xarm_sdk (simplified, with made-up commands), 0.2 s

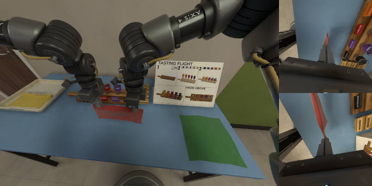R 403 21 995, 0 1 -100, 99 -14 0, 2. L 427 198 995, 0 0 -100, 99 -13 0, 2. Base. Head 0 43. Camera 133 0 1345, 73 0 -68, 0 -100 0
right.set_servo_cartesian([402.8, 20.6, 995.0, 180.0, -0.4, 81.9])
right.set_gripper_position(15)
left.set_servo_cartesian([426.8, 198.2, 994.5, -179.7, -0.1, 82.4])
left.set_gripper_position(15)
base.move(0.0, 0.0, 0.0)
head.move(0.1, 43.0)

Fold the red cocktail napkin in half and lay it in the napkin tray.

right.set_servo_cartesian([402.7, 20.9, 995.0, 179.9, -0.3, 81.9])
right.set_gripper_position(0)
left.set_servo_cartesian([426.9, 199.3, 994.4, -179.8, -0.1, 82.4])
left.set_gripper_position(0)
base.move(0.0, 0.0, 4.1)
head.move(-0.1, 43.0)
